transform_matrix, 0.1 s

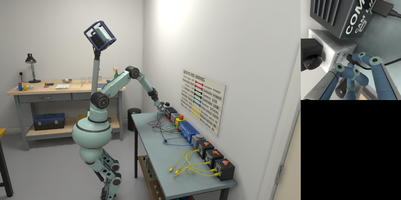R 613 281 47, 51 10 -86, -86 7 -50, 23, tips 0 28 101, 14 4 144, -13 7 145. Base. Camera -18 -1521 795, 25 91 -32, 97 -26 3
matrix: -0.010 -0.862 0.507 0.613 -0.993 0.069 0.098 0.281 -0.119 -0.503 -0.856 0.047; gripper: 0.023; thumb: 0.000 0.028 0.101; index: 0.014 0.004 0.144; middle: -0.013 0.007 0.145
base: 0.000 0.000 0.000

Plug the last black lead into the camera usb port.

matrix: -0.009 -0.860 0.510 0.618 -0.993 0.069 0.099 0.281 -0.120 -0.506 -0.854 0.044; gripper: 0.008; index: -0.004 -0.001 0.135; middle: 0.003 0.000 0.136
